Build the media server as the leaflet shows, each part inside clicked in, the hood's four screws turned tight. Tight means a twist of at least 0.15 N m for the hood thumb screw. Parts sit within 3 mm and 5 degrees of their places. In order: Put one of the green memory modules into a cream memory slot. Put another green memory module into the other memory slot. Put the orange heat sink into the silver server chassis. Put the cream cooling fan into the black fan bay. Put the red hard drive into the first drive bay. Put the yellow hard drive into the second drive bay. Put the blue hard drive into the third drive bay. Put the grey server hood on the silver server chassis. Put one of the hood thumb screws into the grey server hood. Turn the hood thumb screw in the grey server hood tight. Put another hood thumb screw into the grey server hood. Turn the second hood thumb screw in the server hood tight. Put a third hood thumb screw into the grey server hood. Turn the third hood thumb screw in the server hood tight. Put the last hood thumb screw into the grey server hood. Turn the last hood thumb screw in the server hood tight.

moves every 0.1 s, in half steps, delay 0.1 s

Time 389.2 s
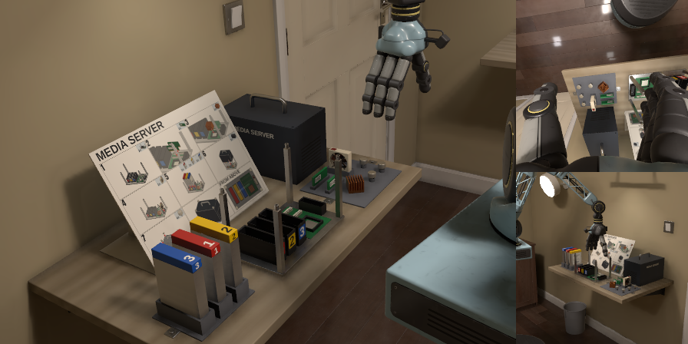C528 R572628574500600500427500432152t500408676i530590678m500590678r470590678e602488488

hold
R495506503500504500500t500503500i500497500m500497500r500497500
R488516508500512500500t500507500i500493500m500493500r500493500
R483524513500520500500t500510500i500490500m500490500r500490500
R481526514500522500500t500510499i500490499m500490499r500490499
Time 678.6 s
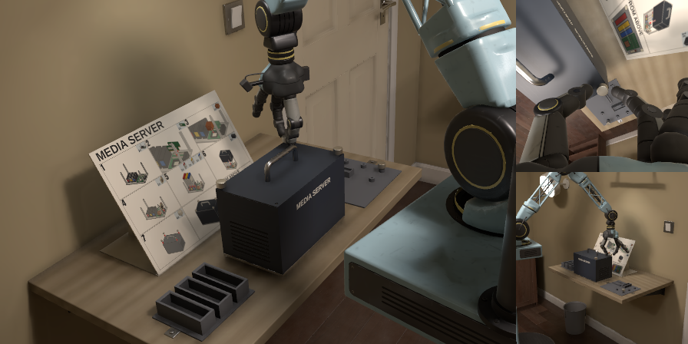C528 R505649583500600500459500591032t500472676i530625657m500527678r470624657e541499508

R500500502498402500500
R500500502500402500500
R500500500500402502500
R500500500500402502500
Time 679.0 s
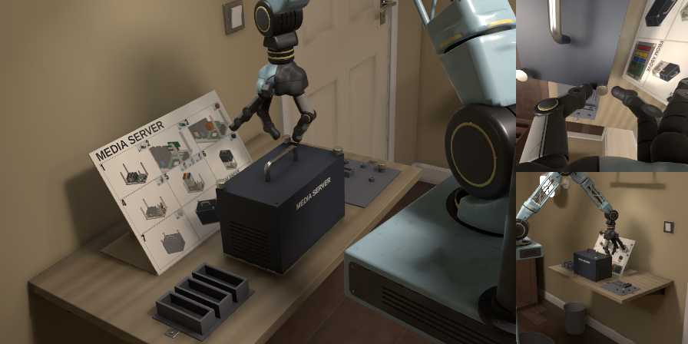C528 R505649583500600500412500547032t500472676i530625657m500527678r470625657e549499513

R500500500500402500500
R500500500500402500500
R500498500500402502500
R500498502500402502500
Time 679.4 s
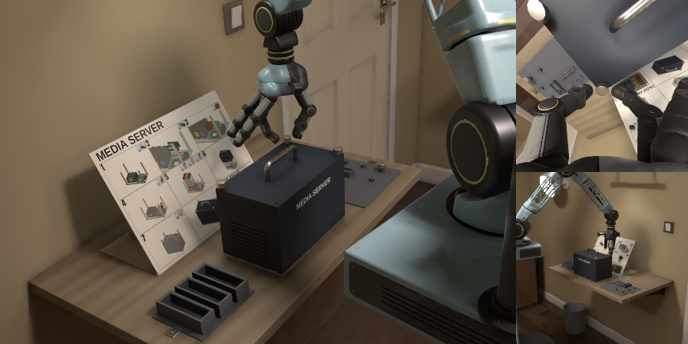C528 R505649583500600500406500465032t500472676i530625657m500527678r470625657e558501517

R500500500500402500500
R498502500500426500500
R500500500500466500500
R500500500500492500500
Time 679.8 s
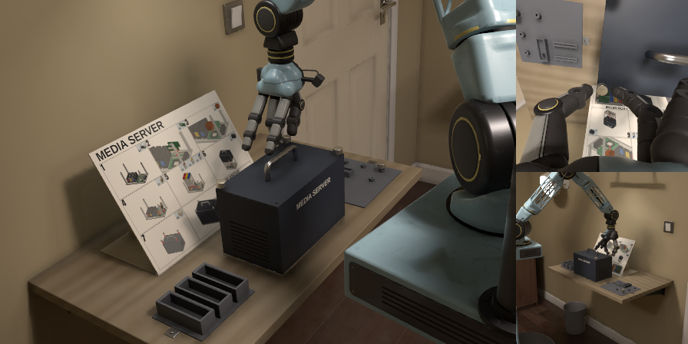C528 R505649583500600500449500414032t500472676i530625657m500527678r470625657e565503522

hold
hold
R500502500500500500500t500504500m500496500
Rt500505500m500495500
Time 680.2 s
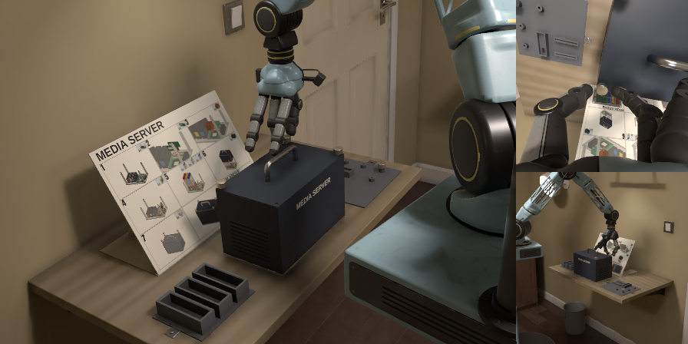C528 R505649583500600500453500412032t500472676i530625657m500527678r470625657e566503522

R500502500t500505500m500495500
R500502500t500505500m500495500
Rt500505500m500495500
Rt500505500m500495500
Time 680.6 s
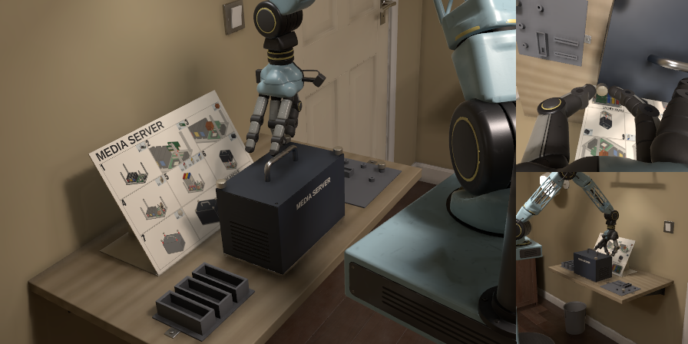C528 R505649583500600500453500412020t500477676i530625657m500521678r470625657e566503522

R500500500500502500500t500501499m500498499
R500500500500508500500t500506497i500498502m500490496r500497503
R500502500500524500500t500512495i500494505m500482492r500493506
R500502498500544500500t500515494i500491508m500477490
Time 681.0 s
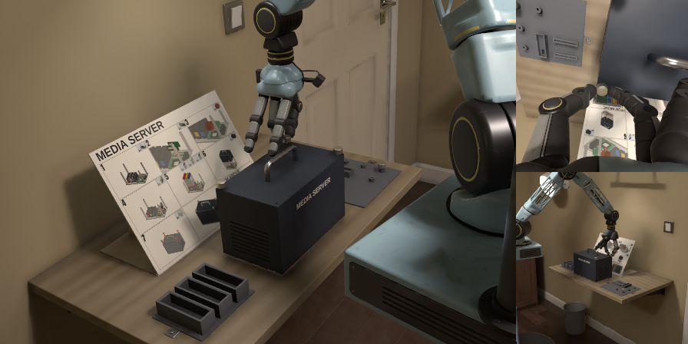C528 R505649583500600500449500414017t500479676i530624658m500519678r470624658e565503522

R500500498500568500500i500492507r500492506
R502500498500586500500i500492506r500492506
R502500498500594500500i500492506r500492506
R502500498500596500500i500494504r500492505e469492483
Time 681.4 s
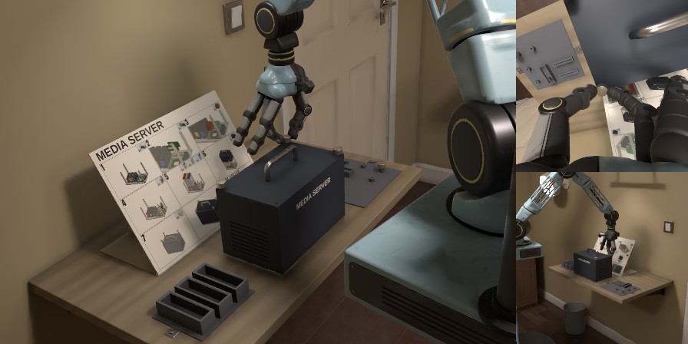C528 R505649583500600500411500453015t500480675i530612667m500518677r470614666e560502519

R500500498500596498500i500498501r500492505
R500500498500596498500r500492505
R501500496500596500500i500502499r500492505
R501500496500596500500r500492504
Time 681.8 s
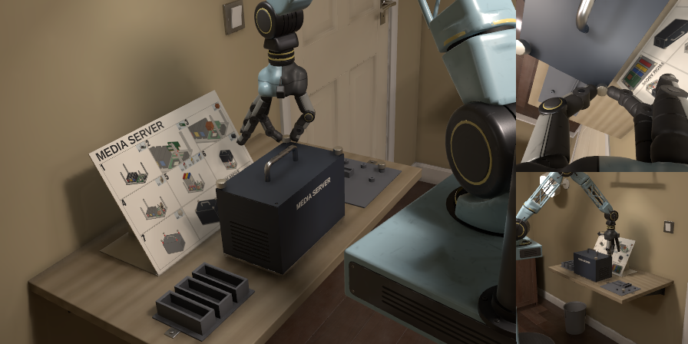C528 R505649583500600500401500516015t500480675i530604673m500518677r470606671e552500515

R501502496498596500500
R499502496498596500500
R499504496500596498500r500496501
R499504496500596498500
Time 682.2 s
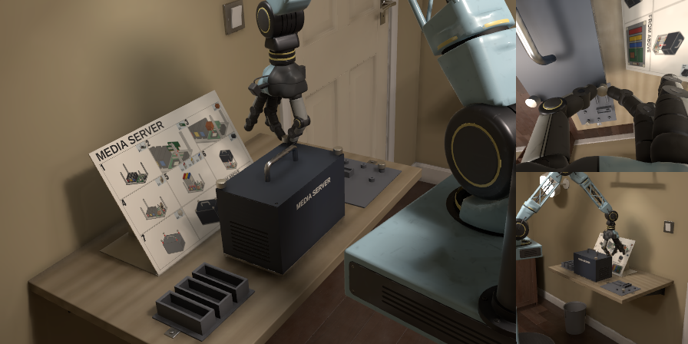C528 R506649583499600500444500583015t500480675i530607671m500519677r470598675e545499511

R498504498500596498500
R498504498500596500500
R498504498500596500500
R498504498498596500500
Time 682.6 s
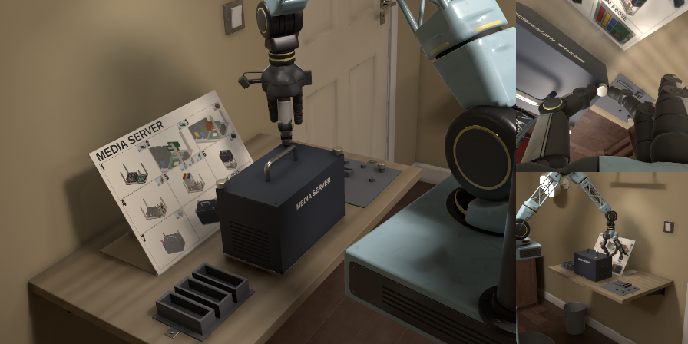C528 R505649583500600500514500599015t500480675i530607671m500519677r470594676e536500506

R498504498498596500500
R498504498500596498500
R498504500500596498500
R498504500500594500500
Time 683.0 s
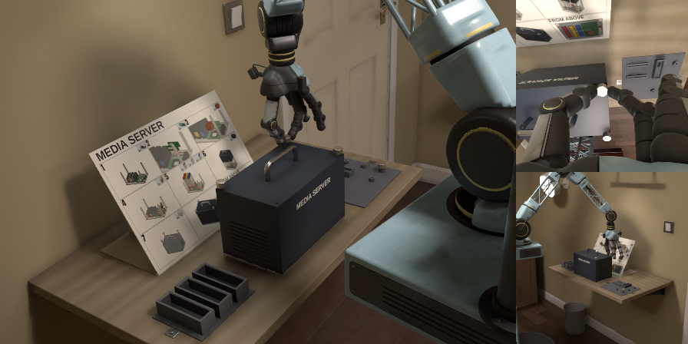C528 R505650582500600500577500564015t500480675i530607671m500519677r470594676e528501502

R498504500500594500500
R498504500500596498500
R498504502500596498500
R500504502500596500500
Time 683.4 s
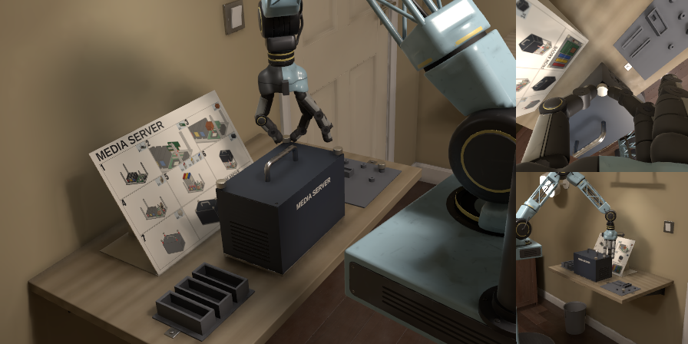C528 R505650582500600500600500506015t500480675i530607671m500519677r470594676e519504497

R500502502500596500500
R500502502500596500500
R500504502500570498500
R500502502500532498500
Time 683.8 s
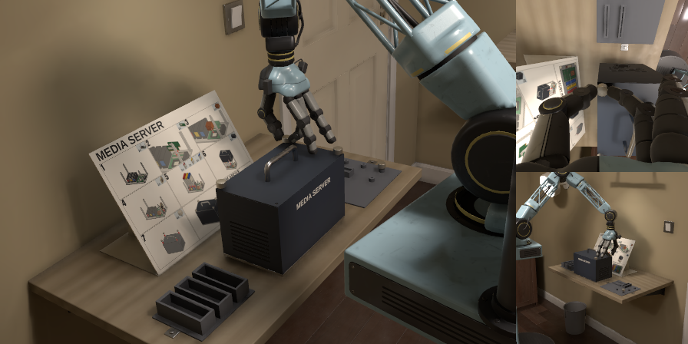C528 R505650583500600500574500433015t500480675i530607671m500519677r470594676e509508493

hold
hold
R502498500t500510496m500484494
R502496500500496500500t500503499i500501500m500495499
